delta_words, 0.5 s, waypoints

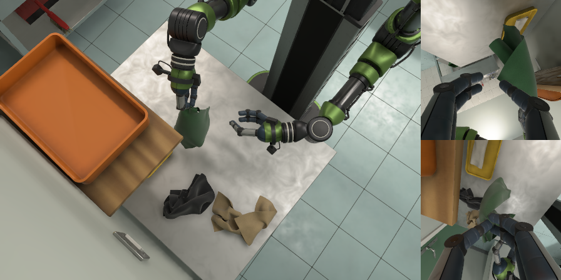R -69 966 395, 4 97 -22, 31 20 93, 0, tips 0 -6 144, 12 5 147, -12 4 146. L 83 1075 383, -78 44 44, -62 -46 -64, 28, tips 0 23 146, 12 -22 146, -12 -22 147. Base. Camera 2141, 0 96 28, 100 0 0

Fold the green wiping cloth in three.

R right 0 tipaway 0t500523486i500480490m500481490 L left 4 up 7 away 15 tipnear 22 cw 5 tipright 4 open 1t500499500i500500500m500500500 B501500500
